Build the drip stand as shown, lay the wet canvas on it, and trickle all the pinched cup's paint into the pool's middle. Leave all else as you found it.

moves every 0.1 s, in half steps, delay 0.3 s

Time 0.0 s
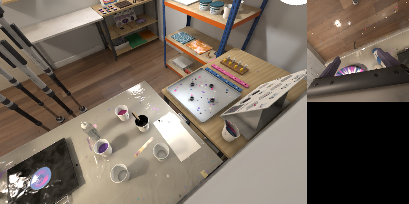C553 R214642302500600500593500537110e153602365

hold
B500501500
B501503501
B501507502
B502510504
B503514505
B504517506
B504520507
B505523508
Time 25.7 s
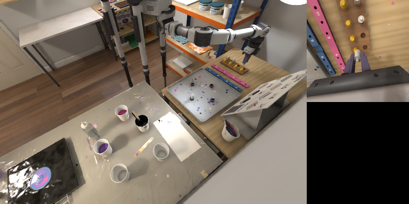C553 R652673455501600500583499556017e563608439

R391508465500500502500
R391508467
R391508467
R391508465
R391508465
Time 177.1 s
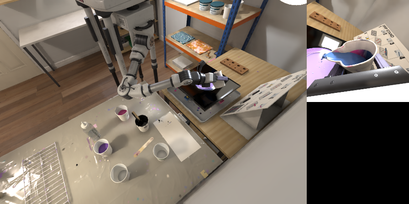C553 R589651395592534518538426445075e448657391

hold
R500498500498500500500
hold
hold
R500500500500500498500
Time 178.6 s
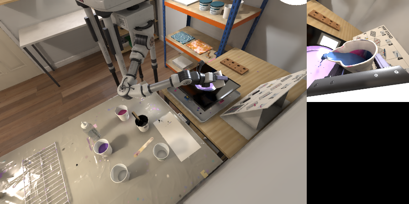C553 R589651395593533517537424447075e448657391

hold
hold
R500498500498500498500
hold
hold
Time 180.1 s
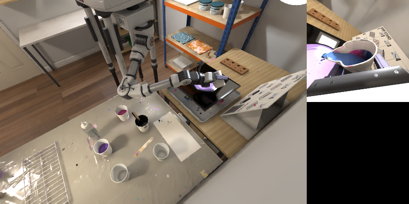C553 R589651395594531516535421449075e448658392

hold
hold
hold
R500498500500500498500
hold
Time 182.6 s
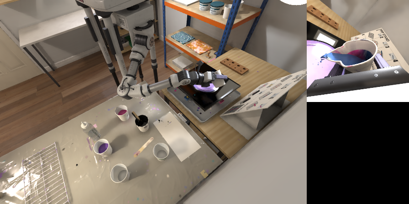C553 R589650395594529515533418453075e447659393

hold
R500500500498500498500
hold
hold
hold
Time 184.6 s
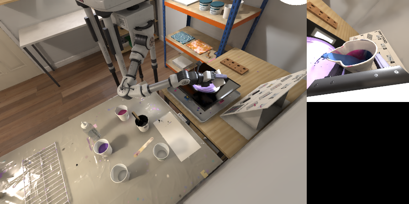C553 R589650395596527513530414458075e446660394

hold
R500500500498500498500
hold
R500500502498500498500
hold
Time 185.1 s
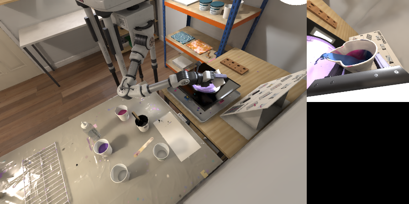C553 R588650395596525512528413459075e446661394

R500500500498500500500
R500500500498500500500
hold
hold
hold
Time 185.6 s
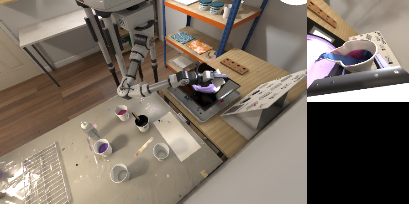C553 R589650395596525512528412461075e446661394

hold
hold
hold
hold
hold
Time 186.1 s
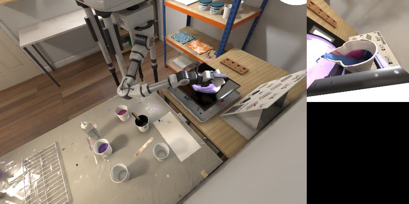C553 R589650396596525512528412461075e446661394

hold
hold
R500500500498500498500
hold
R498500500498500498500
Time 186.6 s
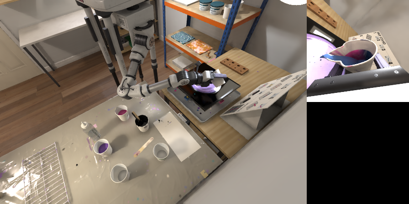C553 R589650396596525512528412461075e446661394

R498498500498500498500
R500498500498500498500
R500500500498500498500
R500500500496500498500
R498500500496500497500
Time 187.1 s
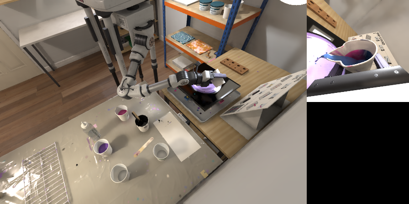C553 R588650396596524512526411463075e446662395

hold
R500500502498500498500
R500500502496500498500
R500500502496500497500
hold
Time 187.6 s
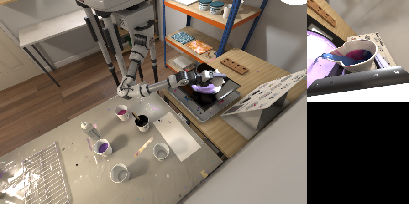C553 R588650396597522511524409466075e445663396

R498500500498500498500
R498498500496500498500
R500498502496500497500
R500500502496500497500
hold
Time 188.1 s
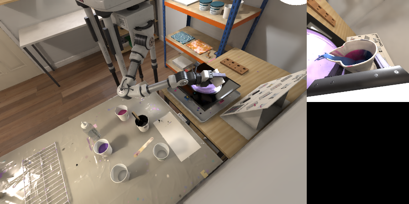C553 R588650396597521510523408468075e445663396

R498500500498500498500
R498500502496500498500
R500500502496500498500
R500500500496500498500
R500500500496500497500
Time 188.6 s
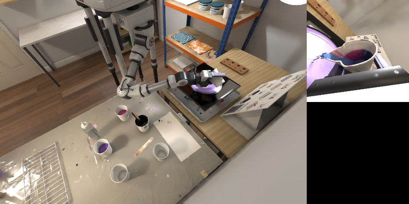C553 R588650396598519510521406471075e444664397

hold
R498500502498500498500
R498500500496500498500
R500500500496500497500
R500500500e496498502
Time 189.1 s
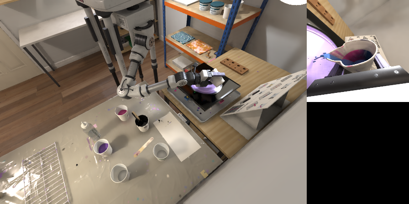C553 R588650397598517509519405475075e444665398

R500500502498500498500e494498501
R498500502496500498500
R498500502496500497500
hold
R500500502498500498500
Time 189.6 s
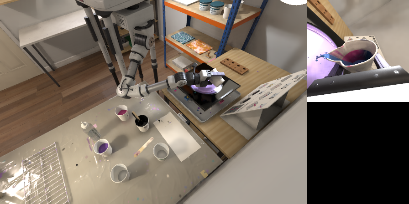C553 R588650397598515508517404478075e443665398

R500502502496500498500
R500502502496500497500
R498500500
R498498500498500498500
R498498500496500498500
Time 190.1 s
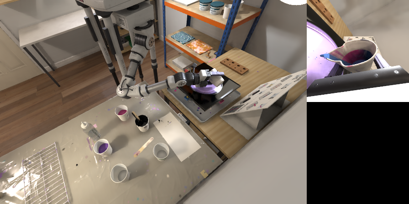C553 R587650397599513508515403482075e443666399

R500498502496500497500
R500498502496500497500
R498498502496500498500
R498498502496500497500
R498496502494500497500
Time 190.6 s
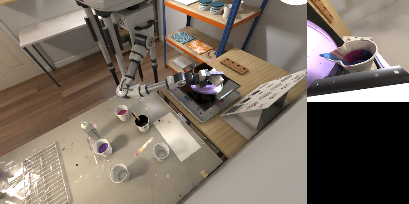C553 R587649398599511507512402484075e442666399

R498496502493500495500
R498496502493500495500
R498496504493500495500
R498494504494500497500
R498496502496500498500
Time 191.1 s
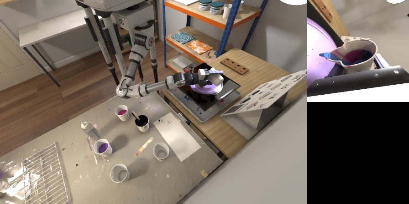C553 R587649398599508507509401490075e441667400

hold
hold
hold
R500500500498500498500
R498498502493500495500
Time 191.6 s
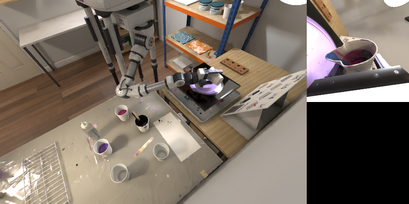C553 R586648399600506507507400494075e441667401

R498496502493500495500
R498496504493500495500
R498496504493500495500
R496496502493500495500
R496496502493500495500
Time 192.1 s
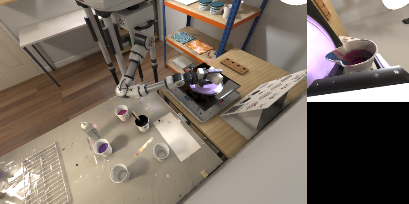C553 R586647399600504506504400497075e440667401

R498496504492500497500
R498496504492500497500
R498496504493500495500
R498496504493500495500
R498496504493500495500
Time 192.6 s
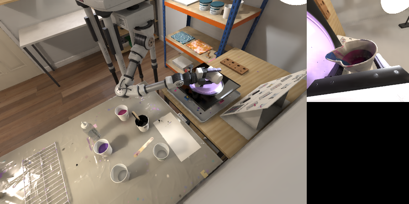C553 R585646400600500506500400505075e439667402

R497496504493500495500
R497496504493500495500
R496496502493500495500
R498498502494500497500
R498498502496500498500
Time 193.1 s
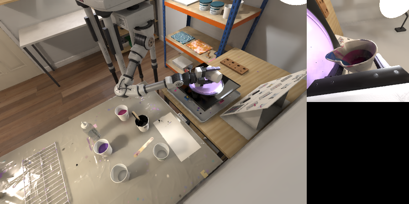C553 R585645401600496506495401511075e438667402

R500498502498500498500
R500500500
hold
hold
hold
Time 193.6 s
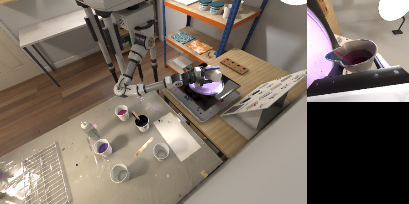C553 R584644402600494506493401515075e437666402

hold
hold
hold
hold
hold
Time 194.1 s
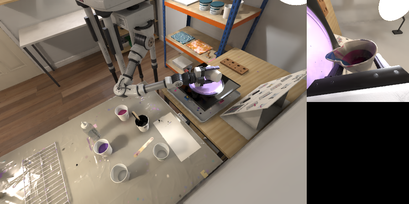C553 R584645402600494506493401515075e437665402

hold
hold
hold
hold
hold
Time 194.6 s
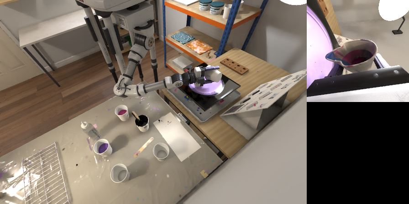C553 R584645402600494506493401515075e437665402

hold
hold
hold
hold
hold
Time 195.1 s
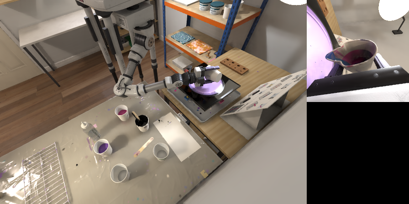C553 R584645402600494506493401515075e437665402

hold
hold
hold
hold
hold
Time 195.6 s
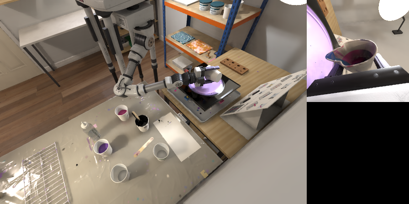C553 R584645402600494506493401515075e437665402

hold
hold
hold
hold
hold
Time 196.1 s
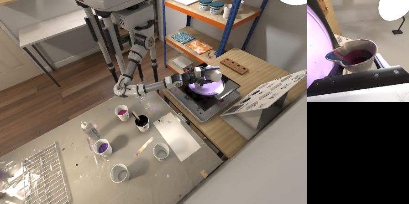C553 R584645402600494506493401515075e437665402

hold
hold
hold
hold
hold
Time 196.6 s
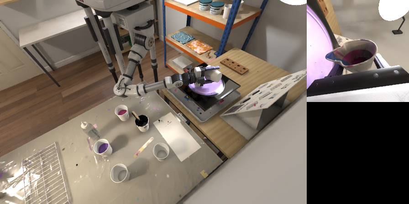C553 R584645402600494506493401515075e437665402

hold
hold
hold
hold
hold
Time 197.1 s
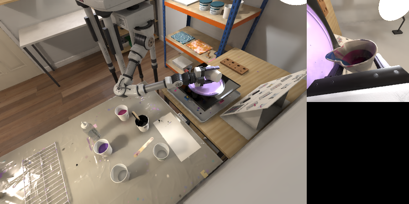C553 R584645402600494506493401515075e437665402

hold
hold
hold
hold
hold
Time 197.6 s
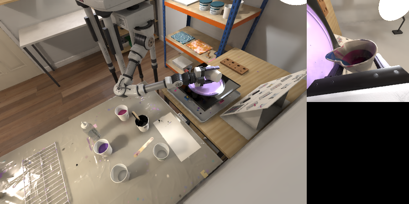C553 R584645402600494506493401515075e437665402

hold
hold
hold
hold
hold
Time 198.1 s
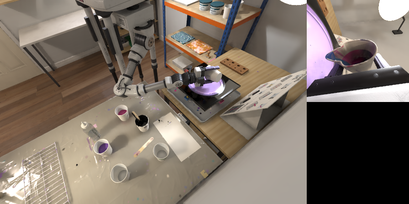C553 R584645402600494506493401515075e437665402

hold
hold
hold
hold
hold
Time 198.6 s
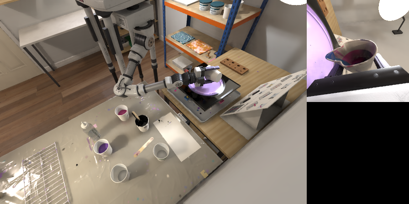C553 R584645402600494506493401515075e437665402

hold
hold
hold
hold
hold
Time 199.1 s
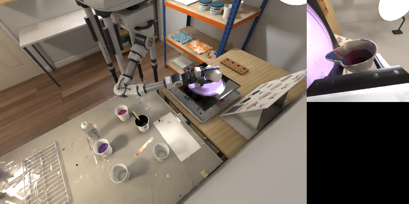C553 R584645402600494506493401515075e437665402

hold
hold
hold
hold
hold
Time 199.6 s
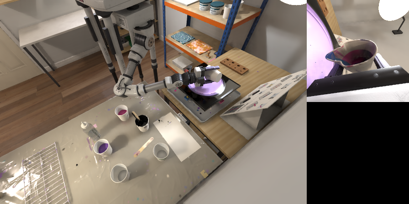C553 R584645402600494506493401515075e437665402

hold
hold
hold
hold
hold
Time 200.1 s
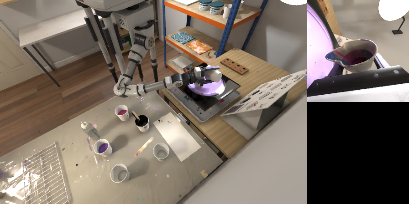C553 R584645402600494506493401515075e437665402

hold
hold
hold
hold
hold
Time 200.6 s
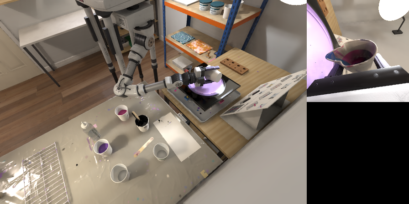C553 R584645402600494506493401515075e437665402

hold
hold
hold
hold
hold
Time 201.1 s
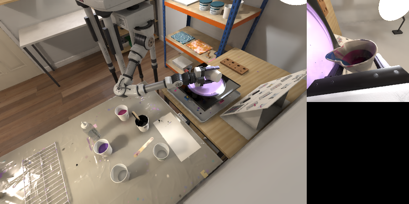C553 R584645402600494506493401515075e437665402

hold
hold
hold
hold
hold
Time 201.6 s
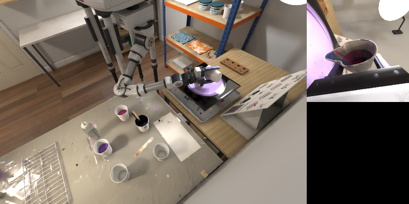C553 R584645402600494506493401515075e437665402

hold
hold
hold
hold
hold
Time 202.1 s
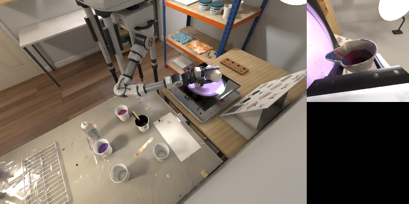C553 R584645402600494506493401515075e437665402

hold
R503506494511500509500
R507512487524500517500
R508514485531500520500
R510514487531500520500
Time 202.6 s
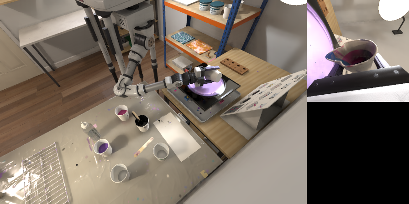C553 R584645402600494506493401514075e437665402

R508514487533500520500
R508514487533500520500
R507512487531500522500
R507508491531500522500
R505506491533500520500
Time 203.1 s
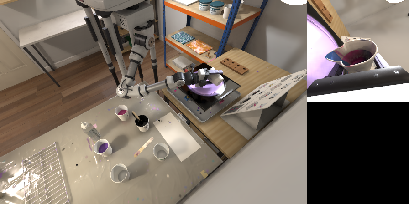C553 R587649398599510507511402485075e442668401

R505506493533500520500
R503504494531500520500
R503506496531500520500
R502506498531500522500
R502508500533500522500
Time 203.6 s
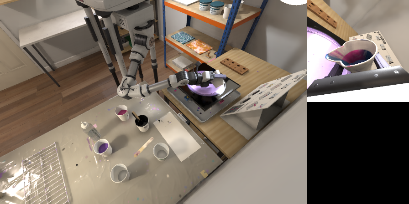C553 R588651395596526513529414458075e446662395

R500508500531500520500
R498510500531500520500
R498504502533498520500
R498494502531498520500
R499470494520500514500
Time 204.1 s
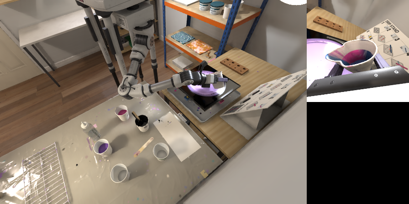C553 R589653395589539522544437436075e450655390

R502448482511502509500
R506460449513506507500
R510486414517512508500
R511508394521514508500
R513518390521514508500
